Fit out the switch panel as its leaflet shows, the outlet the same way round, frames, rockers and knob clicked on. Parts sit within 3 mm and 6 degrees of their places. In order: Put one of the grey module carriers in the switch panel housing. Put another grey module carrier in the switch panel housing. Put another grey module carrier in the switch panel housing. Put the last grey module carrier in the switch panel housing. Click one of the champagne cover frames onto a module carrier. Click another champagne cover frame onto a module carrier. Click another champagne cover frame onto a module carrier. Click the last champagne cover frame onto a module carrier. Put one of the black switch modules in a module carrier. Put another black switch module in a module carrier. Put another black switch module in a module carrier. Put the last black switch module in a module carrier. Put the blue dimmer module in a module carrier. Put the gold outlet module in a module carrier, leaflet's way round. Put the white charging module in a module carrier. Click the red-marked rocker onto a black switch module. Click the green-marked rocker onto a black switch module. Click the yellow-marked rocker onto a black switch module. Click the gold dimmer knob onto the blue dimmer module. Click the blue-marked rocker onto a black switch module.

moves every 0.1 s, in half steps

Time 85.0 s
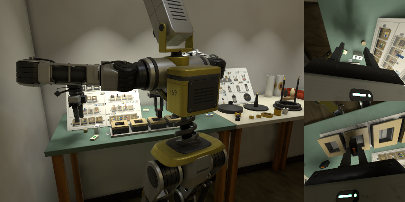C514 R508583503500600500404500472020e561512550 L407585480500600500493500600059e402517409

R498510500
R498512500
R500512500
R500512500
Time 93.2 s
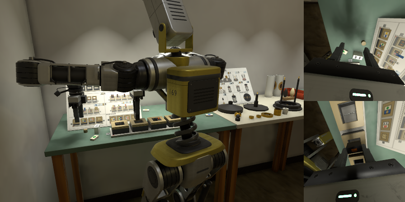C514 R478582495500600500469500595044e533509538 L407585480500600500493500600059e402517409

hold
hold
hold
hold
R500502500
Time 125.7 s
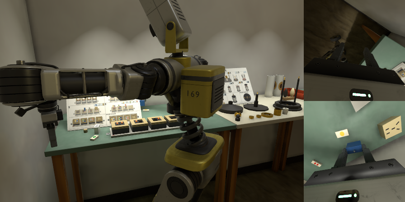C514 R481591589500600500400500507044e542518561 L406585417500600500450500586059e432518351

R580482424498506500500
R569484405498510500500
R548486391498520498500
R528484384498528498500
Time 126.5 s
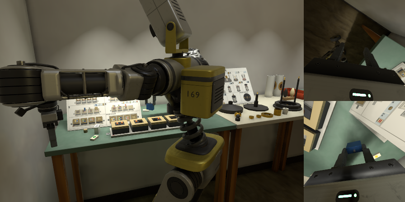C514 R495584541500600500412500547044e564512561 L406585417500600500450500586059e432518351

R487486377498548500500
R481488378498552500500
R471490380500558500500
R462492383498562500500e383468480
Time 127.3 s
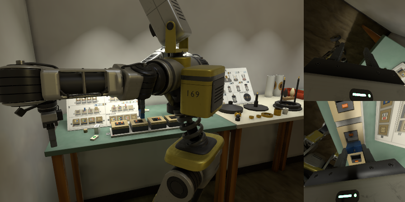C514 R484581498500600500469500595044e526503553 L406585417500600500450500586059e432517351

R491504483500510500500
R496502496500504500500
hold
hold
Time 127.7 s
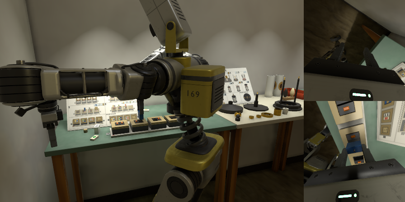C514 R483582496500600499472501596044e523504552 L406585417500600500450500586059e432517351

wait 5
R500502500
R500506500
R500510500500500502500
R500510500
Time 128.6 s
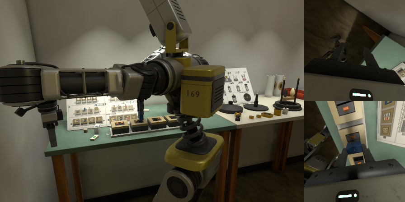C514 R483583496499600499472500596044e523504552 L406585417500600500450500586059e432517351

R500510500
R500512500
R500512500
R500510500502500502500
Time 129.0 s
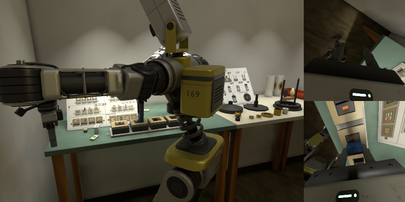C514 R483586496499600499472500596044e523506552 L406585417500600500450500586059e432517351

R500510500
R500512498500500500500
R500512500
R500510500
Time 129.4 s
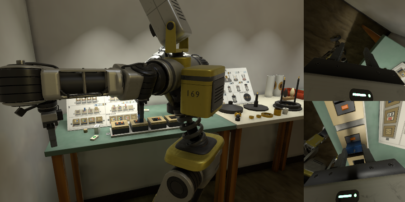C514 R483588496498600500472500596044e522507552 L406585417500600500450500586059e432517351

R500510500
R500512500
R500512500
R500510500
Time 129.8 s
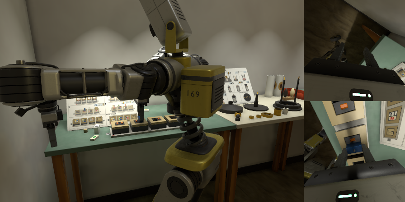C514 R483590496498600500472500596044e521509552 L406585417500600500450500586059e432517351

R500510500
R500510500
R500512500
R500510500
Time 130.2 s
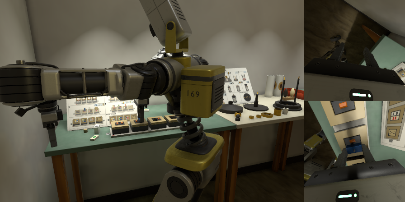C514 R483593496498600500472500596044e520510552 L406585417500600500450500586059e432517351

hold
hold
R500500500
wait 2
R500500500500500500510
R500500500500500500508
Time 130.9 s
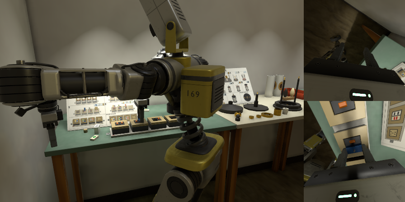C514 R483594496498600500472500596044e520510552 L406585417500600500450500586059e432517351

hold
hold
R500496500
R500486500e502486498
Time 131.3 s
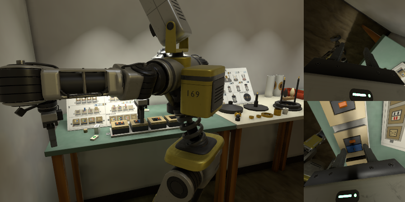C514 R483594496498600500472500596052e520510552 L406585417500600500450500586059e432517351

R504480506e510482501
R515482521500506500500
R527488542500512500500
R543494569500520500500
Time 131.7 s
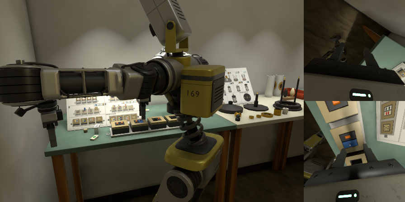C514 R486590501498600500476500597052e527508555 L406585417500600500450500586059e432517351

R554498590500526502500
R557500600500526502500
R555502606500522502500
R546502614500516502500
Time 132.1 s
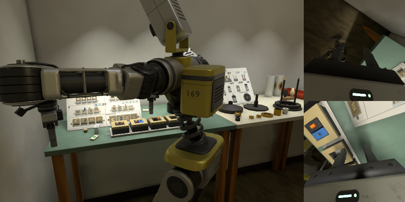C514 R497590520497600500493500600052e557512561 L406585417500600500450500586059e432517351

R536502617500512502507
R523502620
R505502621502500502500
R480502617502496502500
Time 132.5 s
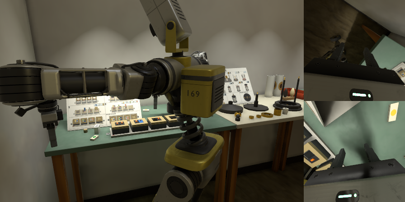C514 R503590549495600499500501600059e575517559 L406585417500600500450500586059e432517351

R454504609502492502500
R427504595502488502500
R406504579502488502500
R393502564502488502500
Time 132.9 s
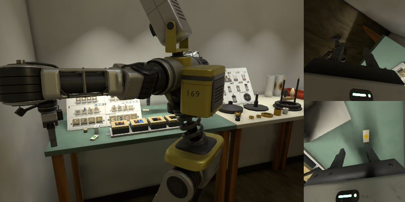C514 R489591570493600499492500600059e561516561 L406585417500600500450500586059e432517351

R388502556502486502500e378502499
R384502550500486504500e374510489
R385502542500486506500e377520479
R391502532502488506500
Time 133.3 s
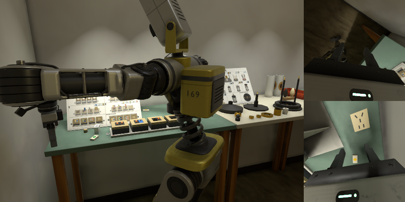C514 R464592582492600497482501598059e534518559 L406585417500600500450500586059e432518351

R406502523502490506500
R433502513500492506500
R462502505
R482502501502498502500
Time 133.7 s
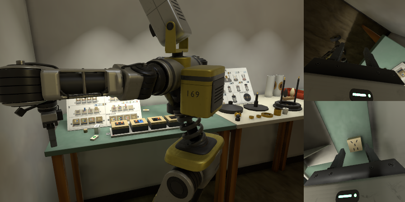C514 R450592585489599497477501597059e518524552 L405585417500600500450500586059e432517351

hold
R498500500
hold
hold
R500512502
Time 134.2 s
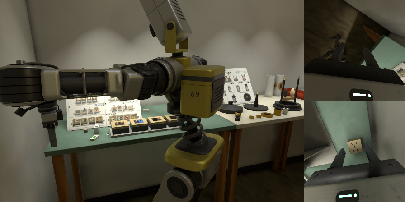C514 R449592585488599497476500597059e517524552 L406585417500600500450500586059e432518351

R502524504500502500500
R502530502
R502528500
R500516500
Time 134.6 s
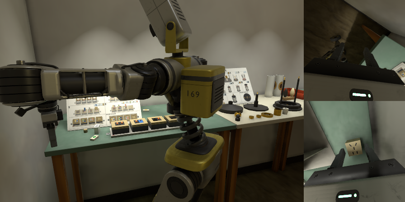C514 R449597586488599497477500597059e516527551 L406585417500600500450500586059e432518351

R500504500500500500474
hold
R500500500
hold
R500498500
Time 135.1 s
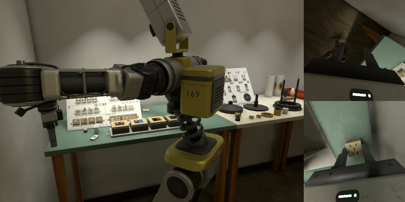C514 R449598586488599497477500597044e516528551 L406585417500600500450500586059e432518351

R500488500
R500472500
R500448500
R502426498
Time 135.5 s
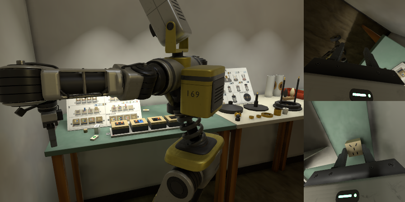C514 R449592586488599497477500597044e517524552 L406585417500600500450500586059e432518351

R510412495500494500500
R521410489500486500500
R544424479498472500500
R567442467498456500500
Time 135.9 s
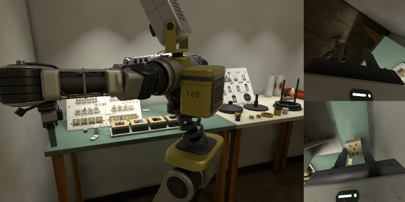C514 R454574583488599496466500594044e526514556 L406585417500600500450500586059e432518351

R587464456498442500500e604470526
R598482447498434500500e609482520
R603492437498432498500
R601494433500432498500
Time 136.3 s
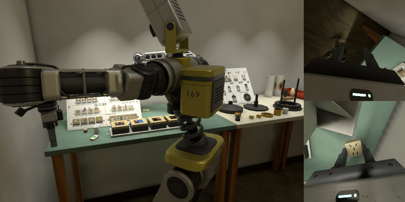C514 R472568574490599492431499573044e550510561 L406585417500600500450500586059e432518351

R592498422498438500500
R581502412498444500500
R561506400498452498500
R544510391498458498500e528504496
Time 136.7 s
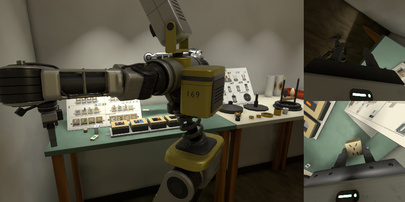C514 R493568553495599489405499532044e567513560 L406585417500600500450500586059e432518351

R530512386498456498500e508496499
R522514383498450500500e490494501
R517514381498440500500e468490504
R510514382498434500500e446486504
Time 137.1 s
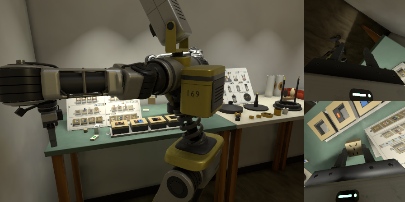C514 R498571528500599488400499494044e566511560 L406585417500600500450500586059e432517351

R506516386500432498500e425482505
R504516390500432498500e410484502
R503514402498438500500e408486493
R502512418496446500500e418488490
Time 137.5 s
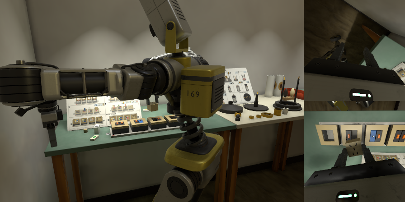C514 R500573507506599490413501451044e547507560 L406585417500600500450500586059e432517351

R502512444498464500500
R500510468498480500500
R501506486
hold
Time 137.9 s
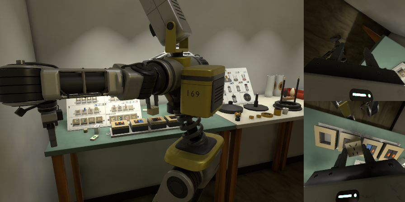C514 R500576497508599491427500432044e538507558 L406585417500600500450500586059e432517351

R500500500500500500500
hold
B500500499
B501500492
B502500478
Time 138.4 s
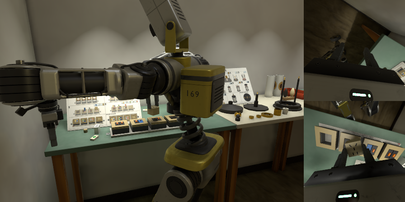C514 R501576497508599491426500433044e539507558 L405585419500600500451500587059e432517352

L500500502 B503500463
B504500450
L500500502 B504500440
R502500500 L500500502 B505500434
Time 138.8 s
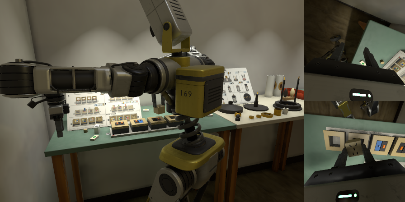C514 R509576502507599490417500444044e556507557 L403585438500600500463500593059e419517369

R502500500 B506499431
B506499432
B505500437
B504500445
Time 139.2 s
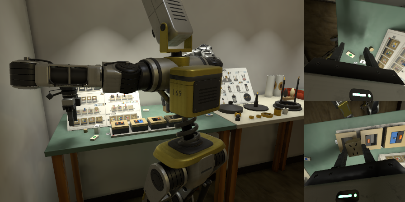C514 R522576508504599488408500462044e579507551 L405585467500600500483500599059e406517396

B503500455
B502500469
B501500485
R498500500 L498500496
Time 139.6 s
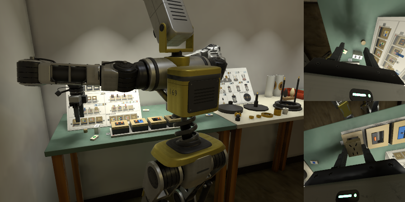C514 R528576509503599488404500472044e590507547 L408585480500600500494500600059e402517409

R498500500
hold
hold
R506508502 L512500505
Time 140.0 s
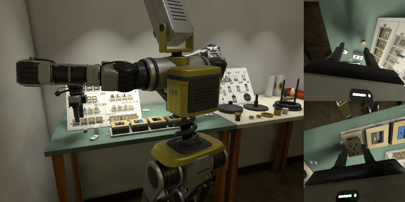C514 R528576509503599488404500471044e589507547 L408585480500600500493500600059e402517408

R510518505 L525500512
R508526503 L548500526
R504530502 L568504535500502500500
R502520500 L568518535
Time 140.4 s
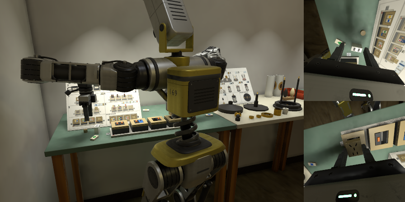C514 R529582510504599488404500471044e590510547 L419586486500600500494500600059e401516416

R500506500 L556530528500502500500
L533534516
L512528507500500500500e501500520
L500516500
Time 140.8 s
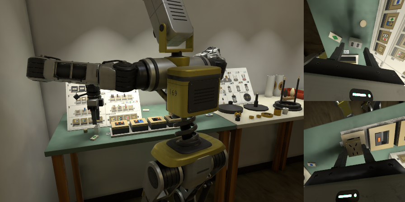C514 R529582510503599488404500471044e590511548 L425592489500600500495500600059e401516424

L500504500
hold
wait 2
R500502500500502500500
R500506500
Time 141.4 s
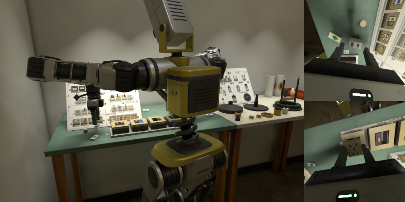C514 R529582510503599488404500472044e590511548 L425592489500600500495500600059e401516424

R500510500
R500512498502500500500
R500512498
R500512500
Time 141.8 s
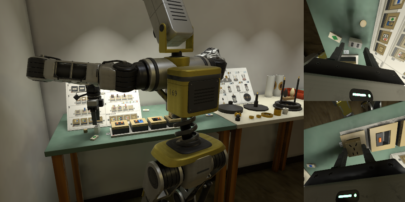C514 R529584509503599489404500472044e590512548 L425592489500600500495500600059e401516424

R500510502
R500510500
R500510498
R500512500
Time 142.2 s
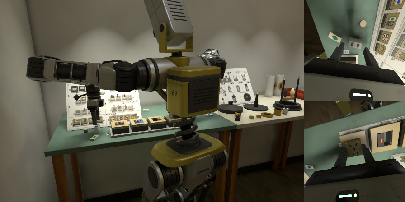C514 R529587509503599489404500472044e589514548 L425592489500600500495500600059e401516424

R500512502
R500510500
R500510500
R500512500
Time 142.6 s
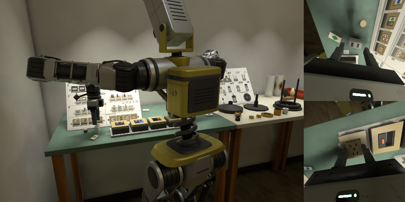C514 R529590510503599489404500472044e589515549 L425592489500600500495500600059e401516424

R500510500
R500510500
R500510500
R500512500e496500502
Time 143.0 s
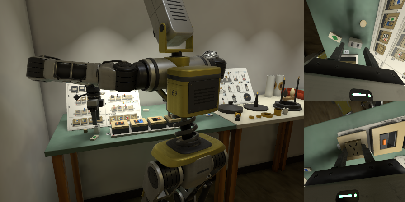C514 R529592510503599489404500472044e588516549 L425592489500600500495500600059e401516424

R502510500
R500506500
hold
hold
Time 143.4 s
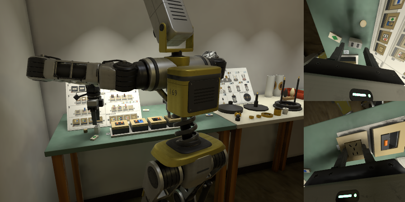C514 R529594510503599489404500472044e588517549 L425592489500600500495500600059e401516424

hold
L500512502
L500526504500498500500
L500530504
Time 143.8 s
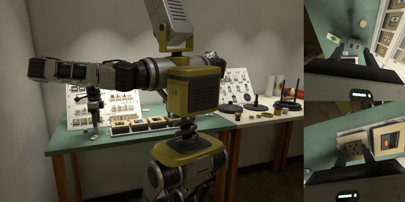C514 R529594510503599489404500472044e588517549 L425596489500600500494500600059e401516426

L500526502
L500516500
R500500500500500500510 L500506498500500500474
R500500500500500500508
